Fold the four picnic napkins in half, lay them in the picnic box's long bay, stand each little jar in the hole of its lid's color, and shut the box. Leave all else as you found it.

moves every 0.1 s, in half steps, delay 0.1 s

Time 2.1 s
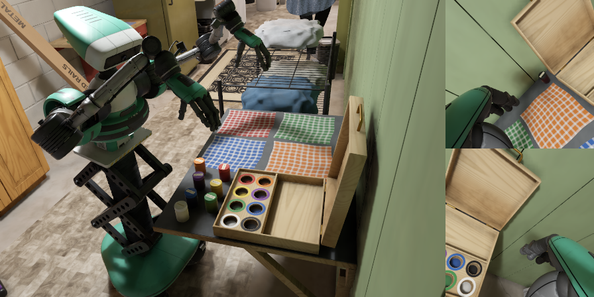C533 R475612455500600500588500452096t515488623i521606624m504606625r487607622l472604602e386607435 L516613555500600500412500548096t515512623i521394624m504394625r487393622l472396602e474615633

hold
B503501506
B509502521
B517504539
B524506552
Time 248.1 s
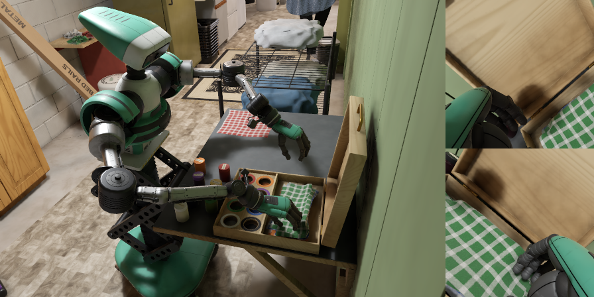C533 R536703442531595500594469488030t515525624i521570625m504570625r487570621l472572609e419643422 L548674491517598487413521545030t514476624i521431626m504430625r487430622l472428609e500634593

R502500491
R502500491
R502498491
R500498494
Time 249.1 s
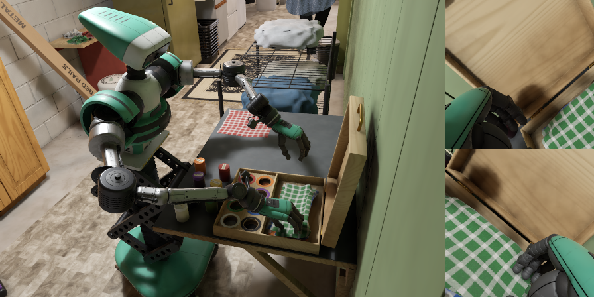C533 R537703440531595500594469488030t515525624i521570625m504570625r487570621l472572609e419643421 L548674491517598487413521545030t514476624i521431626m504430625r487430622l472428609e500634593

R502498493
R504498493
R504500493
R505500494
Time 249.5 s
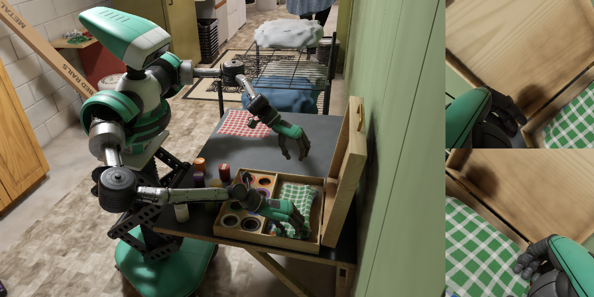C533 R537703438531595500594469488030t515525624i521570625m504570625r487570621l472572609e419643422 L548674491517598487413521545030t514476624i521431626m504430625r487430622l472428609e500634593

R503498495e504492501
R503496495
R503492497
R500490500499500502500
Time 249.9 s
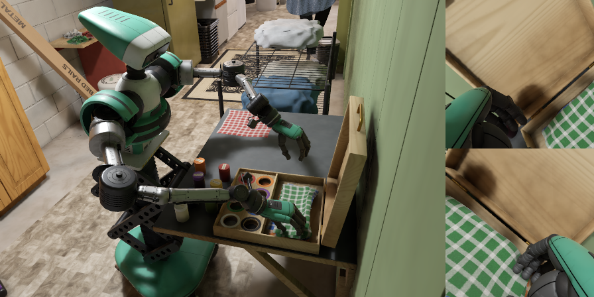C533 R538703437531595500594469488030t515525624i521570625m504570625r487570621l472572609e420642422 L548674491517598487413521545030t514476624i521431626m504430625r487430622l472428609e500634593

R495490506500500506500
R491494511500500508500
R488496516501500510500
R484498517501500510500
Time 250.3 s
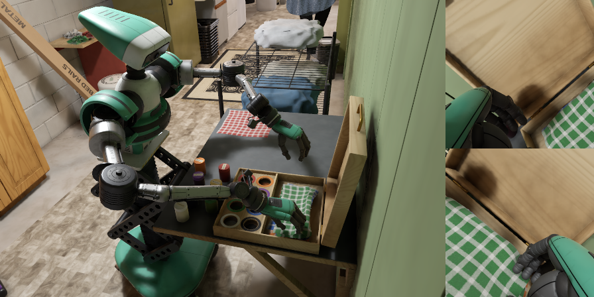C533 R537702438528596500595473488030t515525624i521570625m504570625r487570621l472572609e421640422 L548674491517598487413521545030t514476624i521431626m504430625r487430622l472428609e500634593

R483500520501500512500
R485500519503500512500
R487498518503500510500
R488500516500500508500
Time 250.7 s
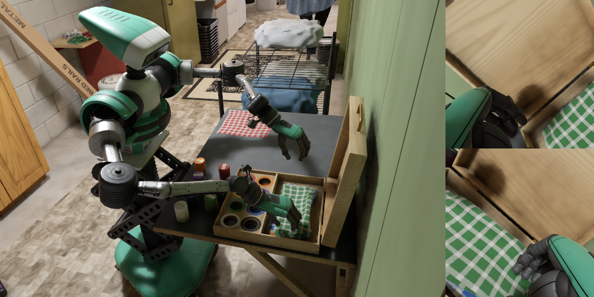C533 R534702442520598501597480488030t515525624i521570625m504570625r487570621l472572609e421639421 L548674491517598487413521545030t514476624i521431626m504430625r487430622l472428609e500634593

R492500509
hold
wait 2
R500502500
R500506500501500502500
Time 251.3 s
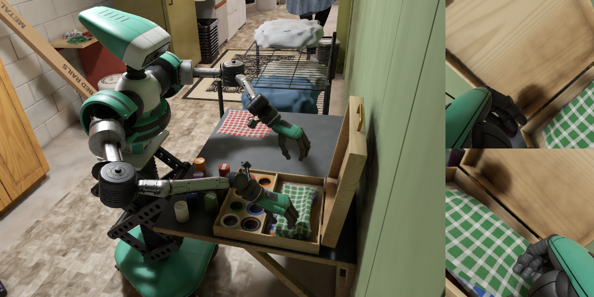C533 R532702444516599501598484488030t515525624i521570625m504570625r487570621l472572609e421638421 L548674491517598487413521545030t514476624i521431626m504430625r487430622l472428609e500634593

R498508501
R498510501501500502500
R498510501
R500510500501500502500
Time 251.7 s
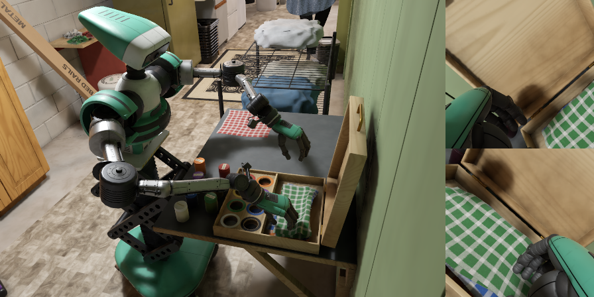C533 R532703444515599501598485488030t515525624i521570625m504570625r487570621l472572609e421639422 L548674491517598487413521545030t514476624i521431626m504430625r487430622l472428609e500634593

R499506496
R498502494
R498500492
R498500492
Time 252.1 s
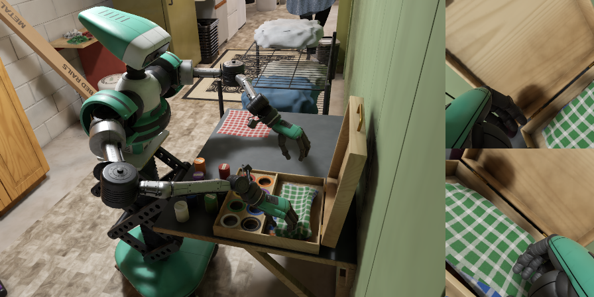C533 R532705443514599502598486487030t515525624i521570625m504570625r487570621l472572609e421639422 L548674491517598487413521545030t514476624i521431626m504430625r487430622l472428609e500634593

R500498492
R500498492
R502500491
R502500491
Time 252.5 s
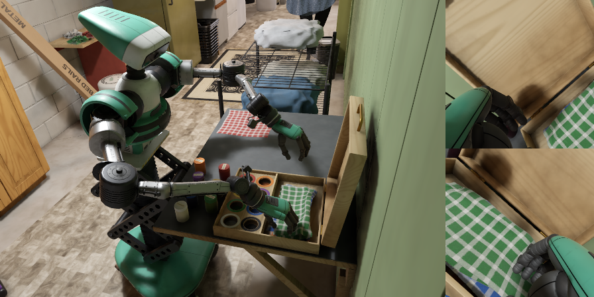C533 R532705442514599502598486488030t515525624i521570625m504570625r487570621l472572609e421639422 L548674491517598487413521545030t514476624i521431626m504430625r487430622l472428609e500634593

R502500493
R504498493
R504500493
R502500493
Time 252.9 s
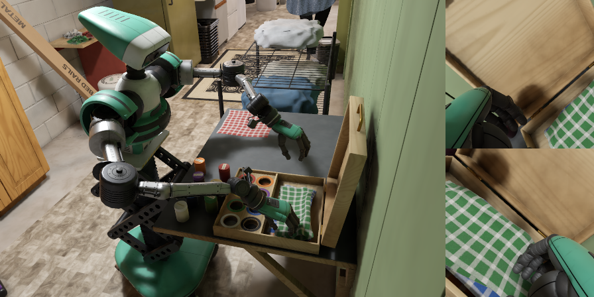C533 R532705440514599502598486488030t515525624i521570625m504570625r487570621l472572609e421639422 L548674491517598487413521545030t514476624i521431626m504430625r487430622l472428609e500634593

hold
hold
hold
R500496500
R499492502t500499501
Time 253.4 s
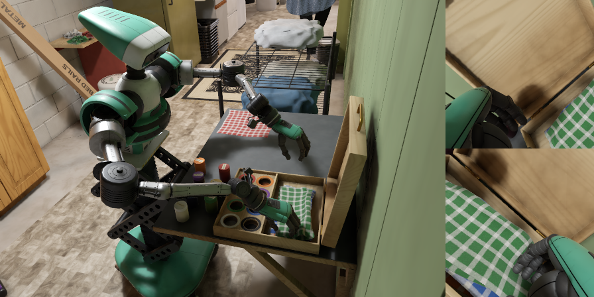C533 R532705439514599502598486488030t515525624i521570625m504570625r487570621l472572609e421639422 L548674491517598487413521545030t514476624i521431626m504430625r487430622l472428609e500634593

R497490505
R498492509
R498494515
R498498521t500501499
